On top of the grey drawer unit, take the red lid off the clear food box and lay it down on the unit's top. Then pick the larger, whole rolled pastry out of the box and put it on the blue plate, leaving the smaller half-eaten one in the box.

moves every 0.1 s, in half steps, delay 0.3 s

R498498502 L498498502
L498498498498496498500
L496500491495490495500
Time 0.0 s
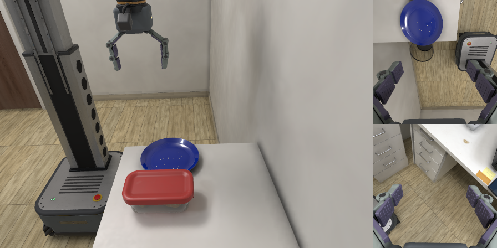C535 R278556370548563439431484430106e234495480 L468557393500600500400500499106e475458462

L492502479490480490500
L488504470485470486500
L487504462483464483500
L486506456480458481500
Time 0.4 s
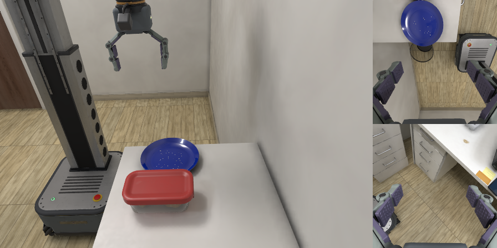C535 R278556370548563439431484430106e234495480 L467557392501600499400501497106e475461464

L485506452478458480500
L485506450478456480500
L485506450478456478500
L485506452478456480500
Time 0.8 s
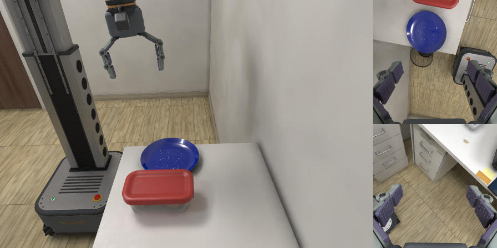C535 R278556370548563439431484430106e233495480 L466558386510599492403508478106e471477468

L485506454478456478500
L485504454480456479500
L484504456480456479500
L484504456480456479500
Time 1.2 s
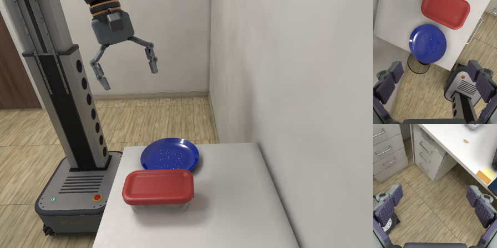C535 R278556370548563439431484430106e234495480 L463560378524596484412514455106e461496468

L484506456479458477500
L486506456479458477500
L484506456479458477500
L484504456479456477500
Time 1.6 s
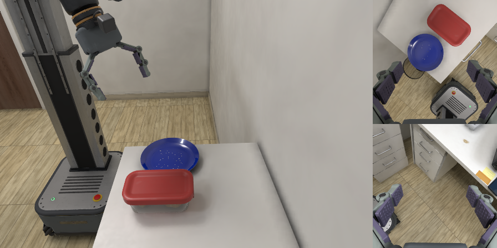C535 R278556370548563439431484430106e233495480 L461561371537591482427517434106e447510463

L484504456479456477500
L484504456479458477500
L484504458479458477500
L484504458479458477500
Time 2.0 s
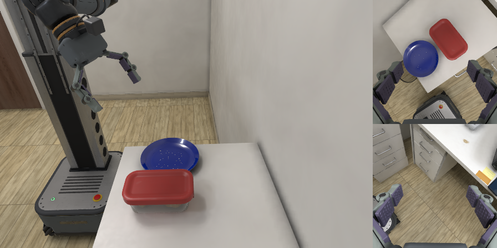C535 R278556370548563439431484430106e233495480 L459562364552584483446517417106e431519456

L484504458479458477500
L482504459479458477500
L482504459481460477500
L484504460482462479500
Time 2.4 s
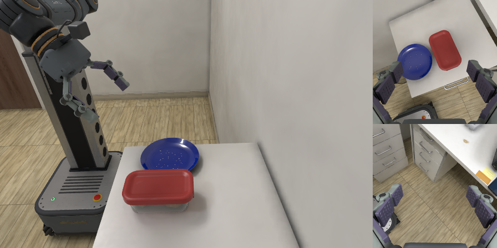C535 R278556370548563439431484430106e233495480 L457562357564576489469512406106e418521446

L486502466485468483500
L489502474487476486500
L493500485490486492500
hold
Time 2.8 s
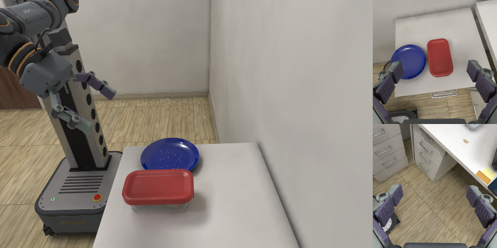C535 R278556370548563439431484430106e233495480 L454563350574567497492505400106e409518434

hold
hold
hold
L500500502500500500500
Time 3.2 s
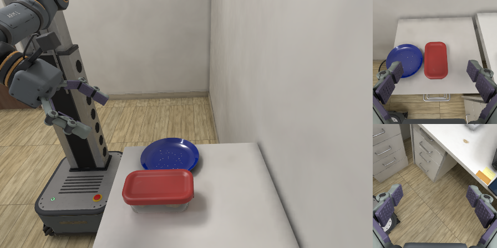C535 R278556370548563439431484430106e233495480 L453564347578563501500500400106e405515427

hold
hold
hold
R503500504 L502500502
R503508504e504516499 L502508502e499508496
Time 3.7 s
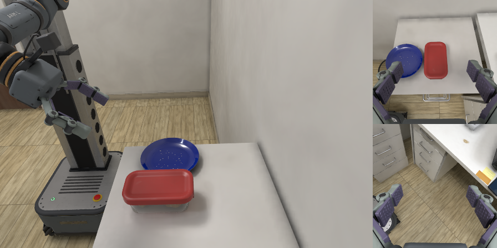C535 R278556370548563439431484430106e233495480 L453564347578563500500500400106e405515427

R500522502e504528499 L502522502e499520496
R500536502e502542498 L500536502e499538496
R500548502e504554499 L500550502e499548496
R500560502e511568502 L500562502e499552494
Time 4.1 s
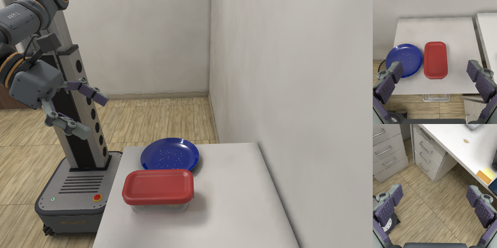C535 R278557370548563439431484430106e234495481 L453564347578563500500500400106e405515427

R500564502e513572502 L500564502e499552494
R500560502e510568500 L502562502e499554494
R502556502e506564499 L502556502e499554496
R500556502e504562499 L502556502e499556496
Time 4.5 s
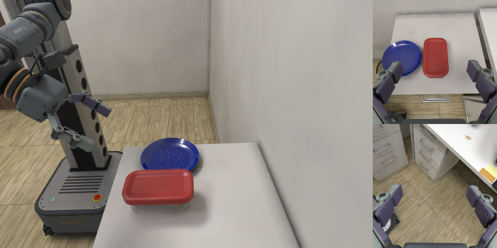C535 R278565370548563439431484430106e234502481 L453572347578563500500500400106e405521427

R500556502e504564499 L500556502e499556496
R500556502e502560500 L501554504e500556498
R500556502e502562500 L500556502e499556496
R501554504e500558498 L501554504e500556498
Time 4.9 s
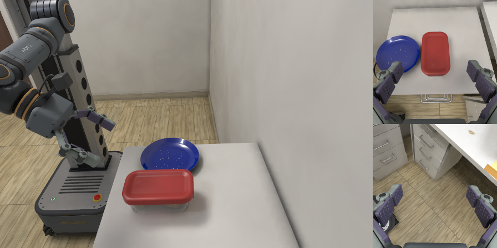C535 R278575370548563439431484430106e235512481 L453582347578563500500500400106e405530427

R501554504e502560500 L500556502e499556496
R501552504e500558498 L500554502e499554496
R502554502e502560500 L500554502e499554496
R500554502e502560500 L502554502e499556496
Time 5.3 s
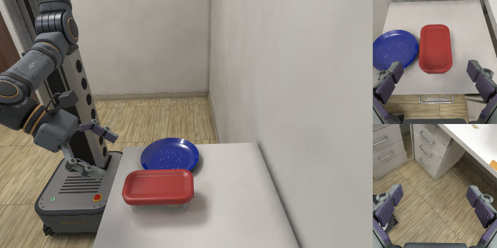C535 R278584370548563439431484430106e235521481 L453591347578563500500500400106e405539427

R500554502e502560498 L502554502e500556498
R500554502e502560498 L502554502e500556498
R500554502e500558498 L500554502e500556498
R500554502e502562500 L500556502e499556496
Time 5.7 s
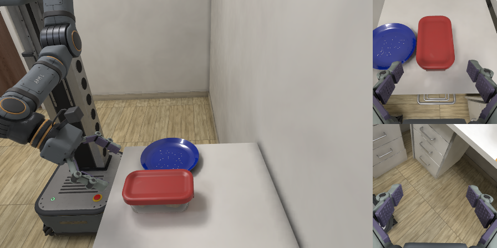C535 R278592370548563439431484430106e235530481 L453600347578563500500500400106e405547427

R500554502e502560498 L500554502e500556498
R500550502e498554498 L500550502e500556498
R502540502e489544496 L500542502e500556500
R502528502e489532496 L501530504e500542500
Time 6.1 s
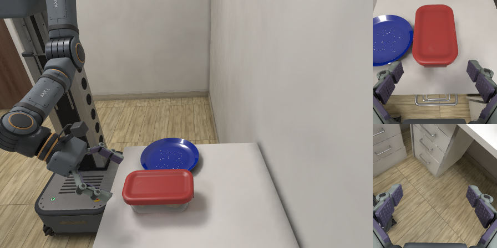C535 R278601370548563439431484430106e235539481 L453608347578563500500500400106e405556427

hold
hold
hold
hold
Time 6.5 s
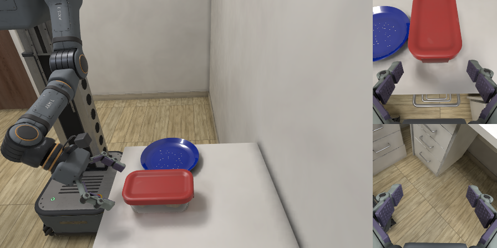C535 R278608370548563439431484430106e234546481 L453615347578563500500500400106e405565427

L519514503500500500488
L535528502
R500498502 L549538501
L553540500
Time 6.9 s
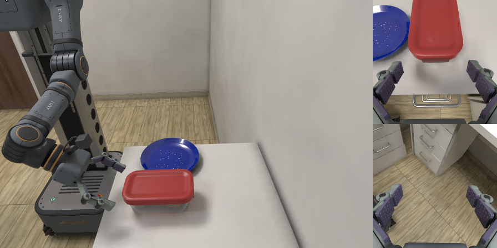C535 R278608370548563439431484430106e233547480 L453615347578563500500500400106e405566427

L549536501498500500500
L539532503
L527520503
hold
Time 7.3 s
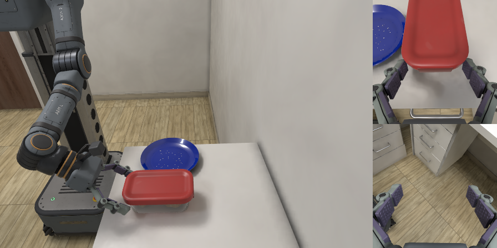C535 R278608370548563439431484430106e233547480 L460621347578563501501501400094e408565425

hold
hold
hold
L500498502500500500466
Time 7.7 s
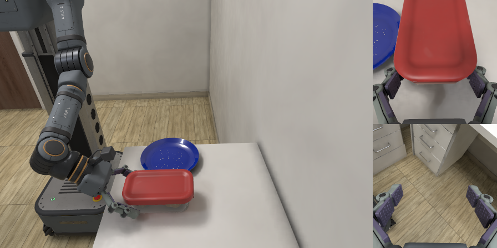C535 R278608370548563439431484430106e233547480 L464624347578563500501500400094e411564424

hold
hold
hold
L500500502
hold
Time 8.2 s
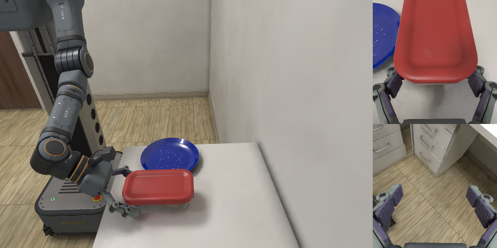C535 R278608370548563439431484430106e233547480 L464624347578563500501500400086e411564424

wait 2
L500500502499500504500
L500500502500500510500
L498500502499500518500
L498502502500500524500
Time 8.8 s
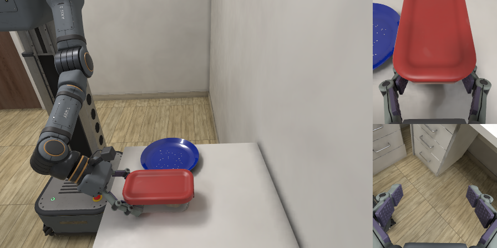C535 R278608370548563439431484430106e233547480 L464624347578563500501500400076e411564424

L498502502499500529500
L498502500500500533500
L498504500500500533500
L498504500500500533500
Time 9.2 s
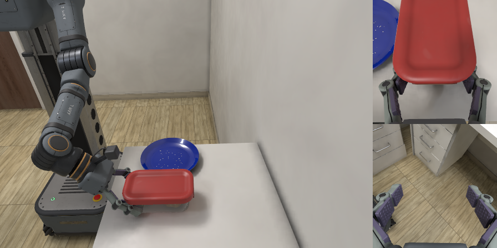C535 R278608370548563439431484430106e234547480 L463624347572569500501500400076e413564425

L498504500499502529500
L498504500499502525500
L498504502499502518500
L500504502500500510500
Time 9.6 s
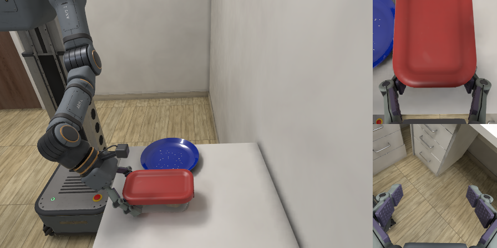C535 R278608370548563439431484430106e234547480 L463624347560580500501500400076e417563426

hold
hold
hold
L502500502500500500500
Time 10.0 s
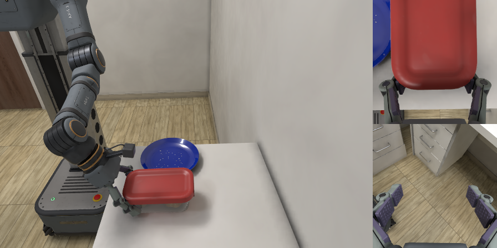C535 R278608370548563439431484430106e234547480 L463624347552585500500500400076e420563426

hold
hold
hold
L500498502
hold
hold
hold
L500498502500500500526
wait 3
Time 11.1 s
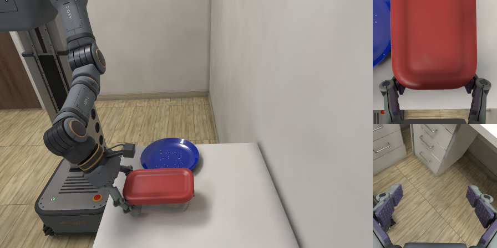C535 R278608370548563439431484430106e233547480 L463624347552585500500500400076e420563426

hold
hold
L500498502500500500504
L511490502499500496500
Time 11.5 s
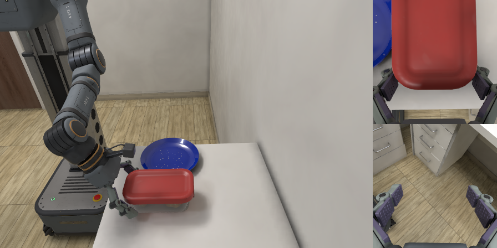C535 R278608370548563439431484430106e233547480 L463624347552585500500500400102e420563426

L525476501500500490500
L543462502498500480500
L555450502499500474500
L559450501499500472500
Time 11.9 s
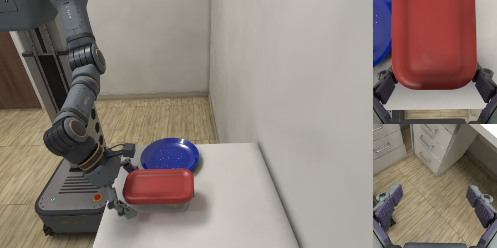C535 R278608370548563439431484430106e233547480 L463624347553585500500500400106e420563426

L555456502499500474500
L541468500501500482500
L525480501
hold
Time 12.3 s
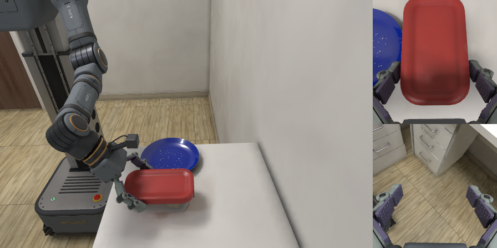C535 R278608370548563439431484430106e233547480 L471617347563577500500500400106e421563427

hold
hold
L500498502500500498476
hold
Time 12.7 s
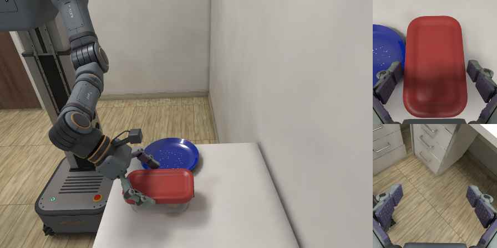C535 R278608370548563439431484430106e233547480 L475614347568573500500500400106e422562427

hold
hold
hold
hold
hold
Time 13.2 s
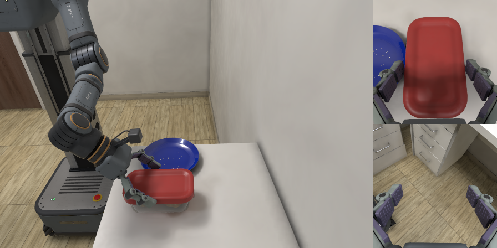C535 R278608370548563439431484430106e233547480 L475614347569573500500500400098e422562426

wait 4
L501498504
hold
hold
hold
L500476502
L500456502
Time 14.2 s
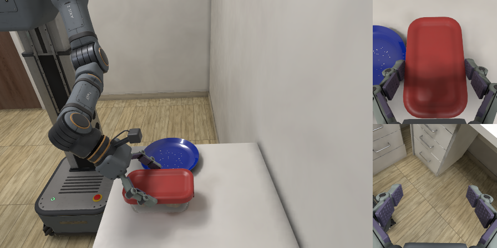C535 R278608370548563439431484430106e234547480 L475614347569573500500500400097e422563427

L500440502
L501440504
L501456504
L500474502
hold
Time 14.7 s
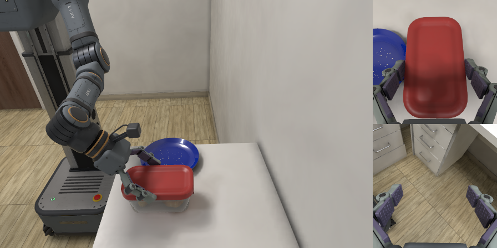C535 R278608370548563439431484430106e233547480 L475609347568573500500500400097e423563428

hold
hold
hold
L515498505498508502500
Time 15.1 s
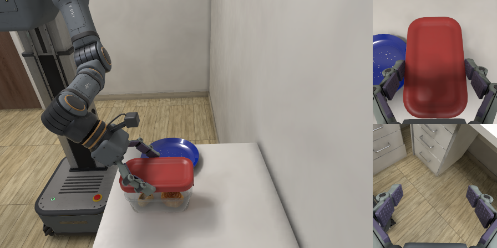C535 R278608370548563439431484430106e233547480 L475604347569573500500500400097e424563428

L532500510498518502500
L554502516498530502500
L569504522498540502500
L578504524499546504500
L582504525499550504500
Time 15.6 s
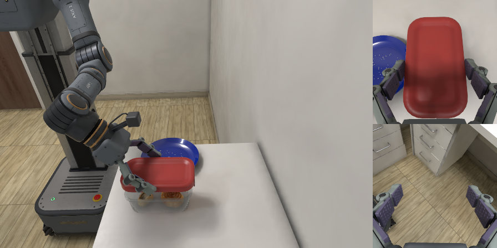C535 R278608370548563439431484430106e233547480 L477604348568573498497500400097e426563429

L584504525499550504500
L584504525499550504500
L584504525499550504500
L582506525499552506500
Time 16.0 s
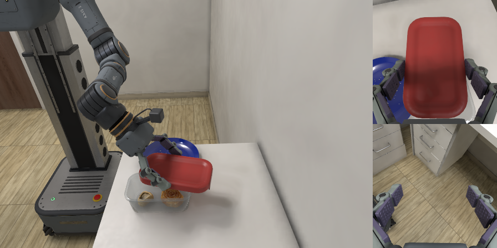C535 R278608370548563439431484430106e233547480 L488605351565574483475499403097e438563441

L580508526499552504500
L578512526498552502500
L577520528498550500500
L575526529498550500500
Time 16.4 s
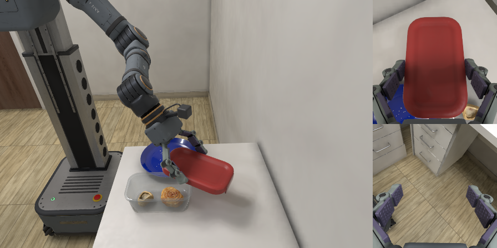C535 R278608370548563439431484430106e234547480 L501606354556576466450498413097e452555453

L569532530498548498500
L562536529498546498500
L554536527497540496500
L547536522497536494500
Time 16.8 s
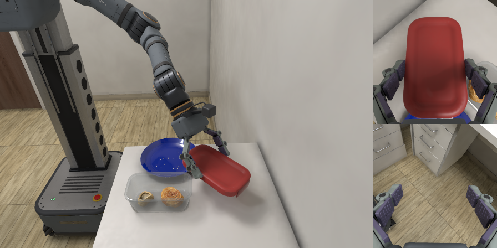C535 R278608370548563439431484430106e234547480 L512610358543576452428497430097e461546460

L536536518495530493500
L527536513497528493500
L518534511497526493500
L509530506499522494500
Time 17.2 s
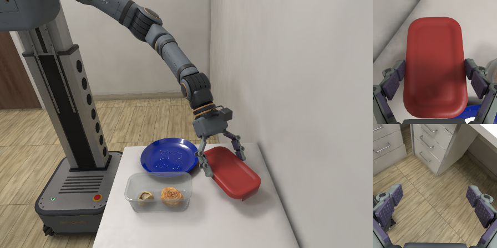C535 R278608370548563439431484430106e234547480 L521616362531576442414497449097e462545459

L503530504
L498528502500508498500
L496522501
L498512502500502500510
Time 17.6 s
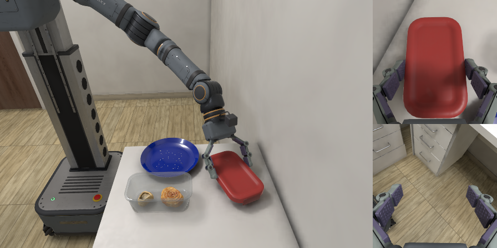C535 R278608370548563439431484430106e234547480 L525621364525573437407499462097e460547454

L498506502500500500506
hold
hold
hold
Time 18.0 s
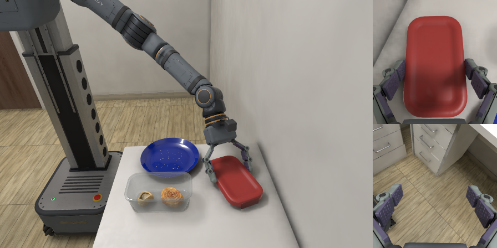C535 R278608370548563439431484430106e234547480 L525625364524573436406500466097e458548450

hold
hold
hold
L498494500
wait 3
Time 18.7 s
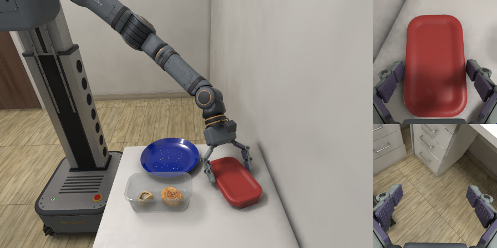C535 R278608370548563439431484430106e234547480 L525626364524573436406500465103e458548449

hold
L498476502500500502503
L496454501503500504500
L485436497512500510500
L471430489521498516460
